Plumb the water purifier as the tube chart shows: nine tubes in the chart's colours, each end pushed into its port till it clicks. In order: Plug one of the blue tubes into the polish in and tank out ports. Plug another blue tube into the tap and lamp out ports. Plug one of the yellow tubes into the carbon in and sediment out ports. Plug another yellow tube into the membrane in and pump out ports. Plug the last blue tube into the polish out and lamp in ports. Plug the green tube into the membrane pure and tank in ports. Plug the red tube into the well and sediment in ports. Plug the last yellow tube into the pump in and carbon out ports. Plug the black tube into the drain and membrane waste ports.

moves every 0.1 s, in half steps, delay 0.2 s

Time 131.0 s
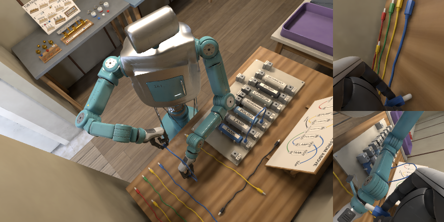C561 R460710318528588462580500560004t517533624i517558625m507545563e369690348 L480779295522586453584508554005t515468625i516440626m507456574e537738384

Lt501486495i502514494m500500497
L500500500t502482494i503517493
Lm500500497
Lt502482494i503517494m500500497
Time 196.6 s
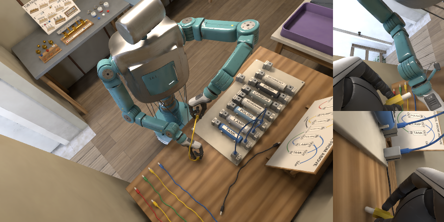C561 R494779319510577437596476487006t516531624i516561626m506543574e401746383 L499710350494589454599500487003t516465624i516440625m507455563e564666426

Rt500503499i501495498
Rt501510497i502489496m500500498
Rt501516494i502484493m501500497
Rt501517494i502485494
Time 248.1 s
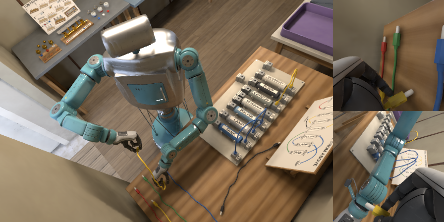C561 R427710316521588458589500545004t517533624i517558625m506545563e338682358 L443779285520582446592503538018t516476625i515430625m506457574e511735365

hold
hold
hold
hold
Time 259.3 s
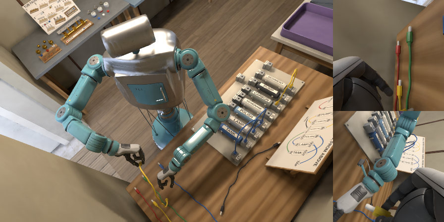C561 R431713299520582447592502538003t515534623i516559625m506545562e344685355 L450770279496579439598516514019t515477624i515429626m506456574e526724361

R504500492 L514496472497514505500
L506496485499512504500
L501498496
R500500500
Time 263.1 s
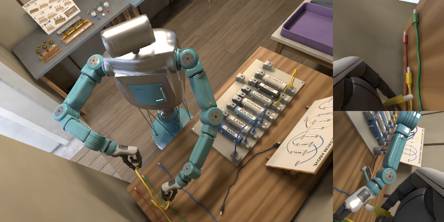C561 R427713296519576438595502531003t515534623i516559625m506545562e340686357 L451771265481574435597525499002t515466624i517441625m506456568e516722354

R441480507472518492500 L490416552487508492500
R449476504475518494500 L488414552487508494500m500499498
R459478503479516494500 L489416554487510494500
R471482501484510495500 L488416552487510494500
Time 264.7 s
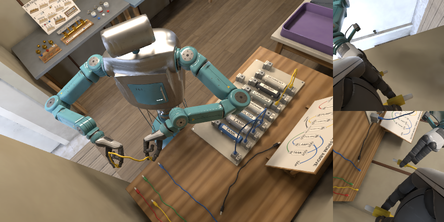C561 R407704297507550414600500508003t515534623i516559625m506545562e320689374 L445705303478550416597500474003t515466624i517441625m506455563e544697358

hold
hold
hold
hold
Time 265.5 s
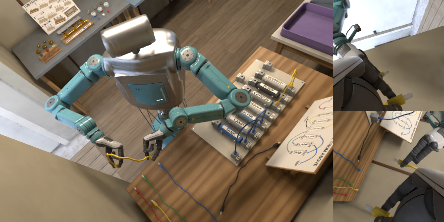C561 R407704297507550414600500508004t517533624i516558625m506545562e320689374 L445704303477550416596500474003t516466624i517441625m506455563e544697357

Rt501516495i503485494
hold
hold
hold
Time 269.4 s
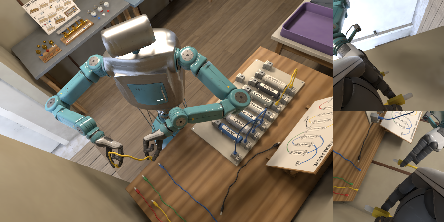C561 R407704297507550414600500508004t516533624i517558625m506545562e320689374 L445704303477550416596500474003t516466624i517441625m506455563e544697357

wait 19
Lt502483494
hold
hold
hold
hold
hold
B498504505
B495511515
B492518526
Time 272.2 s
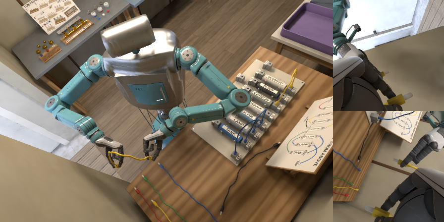C561 R407704297507550414600500509004t516533624i517558625m506545562e320689374 L445704303477550416597500474003t516466624i517441625m506455563e544697357

R507498502500500500500 B489525535
B486532544
R501500502 B483537552
B480542560
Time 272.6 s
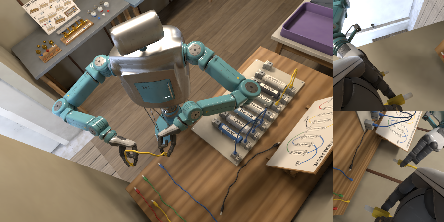C561 R428704298515550415598500518004t516533624i517558625m506545562e332689368 L466704308485550415598500483003t516466624i517441625m506455563e557697368

B477546566
B475550571
B474552574
B474553576
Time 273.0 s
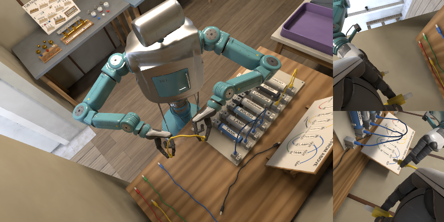C561 R474704308531550419593500536004t516533624i517558625m506545562e364689358 L509704324502550413600500502003t516466624i517441625m506455563e585697399

B473553577
B473553576
B474552574
B476549571
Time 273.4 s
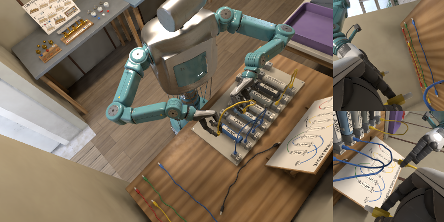C561 R527705331550550429582500557004t516533624i517558625m506545562e408689354 L557704355522550416597500526003t516466624i517441625m506455563e613697446

B478546566
B480542560
B482536552
B485531544
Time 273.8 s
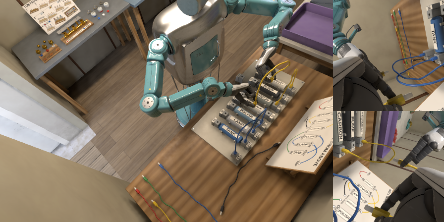C561 R568704362564550441568500573004t516533624i517558625m506545562e449689359 L593704393540550423589500546003t516466624i517441625m506455563e628697494

B489525535
B492518526
B496511516
hold
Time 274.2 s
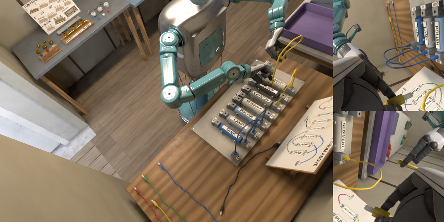C561 R588704383570550449559500581004t516533624i517558625m506545562e473689368 L608704416548550428583500556003t516466624i517441625m506455563e632697527

hold
hold
hold
hold
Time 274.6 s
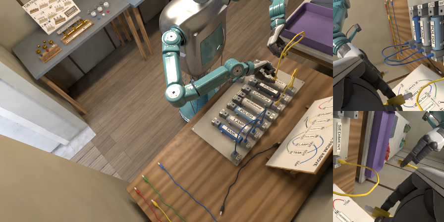C561 R592704388572550451556500583004t516533624i517558625m506545562e478689369 L612704421550550429581500558003t516466624i517441625m506455563e632697533

hold
hold
hold
hold
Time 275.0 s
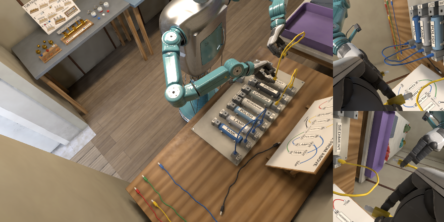C561 R592704388572550451556500583004t516533624i517558625m506545562e478689369 L612704421551550429581500558003t516466624i517441625m506455563e632697533

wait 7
Rt503516494i502486494
hold
hold
hold
hold
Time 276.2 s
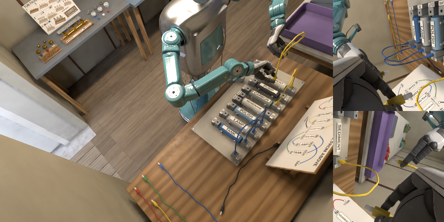C561 R592704388572550451556500583004t517533624i517558625m506545562e478689369 L612704422551550429581500558003t516466624i517441625m506455563e632697533

hold
hold
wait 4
R498510501 L497510499
R496522501 L496522499
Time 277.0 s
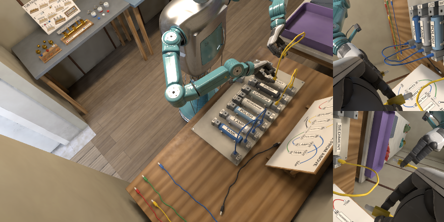C561 R592704388572550451556500583003t517534623i517559625m506545562e478689369 L612704422551550429581500558003t516466624i517441625m506455563e632697533

R492540501 L491540499
R490556501 L486556496
R486570503 L487570494497502499500
R485580501 L492578490
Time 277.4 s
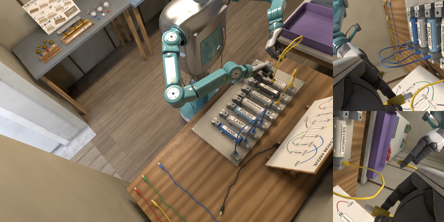C561 R591711388572550451556500583003t517534623i517559625m506545562e477692370 L611711421551550430581500558003t516466624i517441625m506455563e632700533

R489584497497502499500 L502582487
R496582493 L510580480
R506580487 L521578474
R515578482 L528576472497500499500
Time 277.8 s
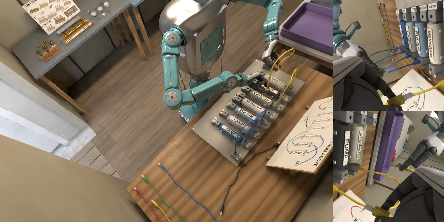C561 R588728388571549450557500582003t517534623i517559625m506545562e473701372 L610727418550549429582500558003t516466624i517441625m506455563e628709533

R522576476 L529570473
R527574472 L527564474
R528568472500502500500 L525550475
R527560472 L523538480
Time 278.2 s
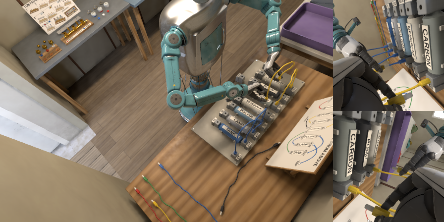C561 R592744384572549450557500582003t517534623i517559625m506545562e474708374 L615743412550548428582500558003t516466624i517441625m506455563e625715531

R523548475 L515524487
R520536478 L508514493
R514522485
R508512493 L501500497
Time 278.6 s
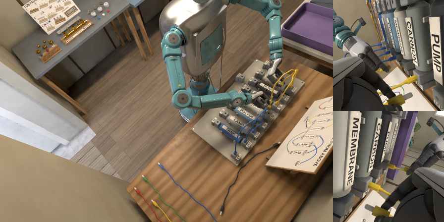C561 R598756378571549450558500582003t517534623i517559625m506545562e481710376 L620751408550548428582501558003t516466624i517441625m506455563e625715527

R503506497
Rt501515495
hold
hold
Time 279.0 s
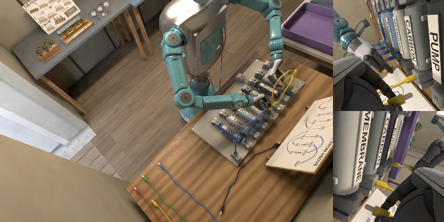C561 R599759376571549450558500582003t517534623i517559625m506545562e485709376 L620751408550548428582500558003t516466624i517441625m506455563e625715526

hold
hold
hold
hold
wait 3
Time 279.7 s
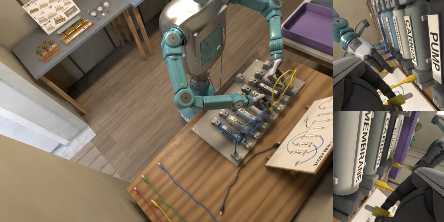C561 R599759376571549450558500582003t516534623i517559625m506545562e485709376 L620751408550548428582500558003t516466624i517441625m506455563e625715526

hold
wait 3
R502508499497500499500
R504514499
R502516499
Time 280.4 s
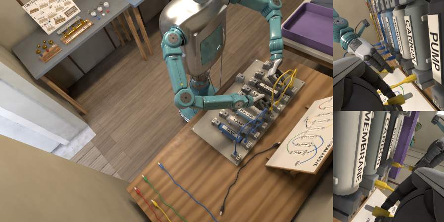C561 R599759376571549449558500582003t516534623i517559625m506545562e485709376 L620751408550548428582500558003t516466624i517441625m506455563e625715526

R499516498
R500514500
R500512500
R497512499
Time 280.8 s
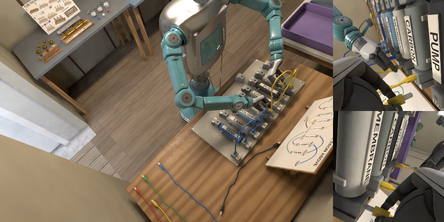C561 R599762376571548449558501582003t516534623i517559625m506545562e485711377 L620751408550548428582500558003t516466624i517441625m506455563e625715526

R497514499
R497516499501500502500
R497516497
R497514497
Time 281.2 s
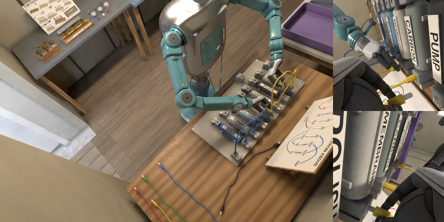C561 R599764376572548449558501582003t515534623i517559625m506545562e486712377 L620751408550548428582500558003t516466624i517441625m506455563e625715526

hold
hold
hold
hold
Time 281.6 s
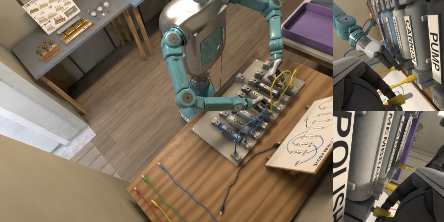C561 R599765376572548449557501582003t515534623i517559625m506545562e486712377 L620751408550548428582500558003t516466624i517441625m506455563e625715526

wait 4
Rt504514495i502484494
Rt503511497i501488496
R499506498t501504499i500496499
R499502498t500499500i501501500
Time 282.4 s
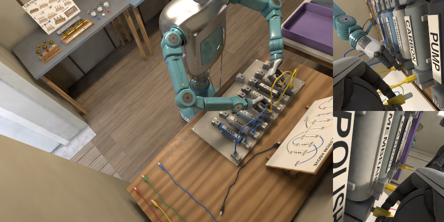C561 R599765376572548449557501582003t515534623i517559625m506545562e486712377 L620751408550548428582500558003t516466624i517441625m506455563e625715526

R500500500500500500500t500499500i501501500
R503494501501500502500t500498500i500502500
R503484501507500508500
R504474501514500516500
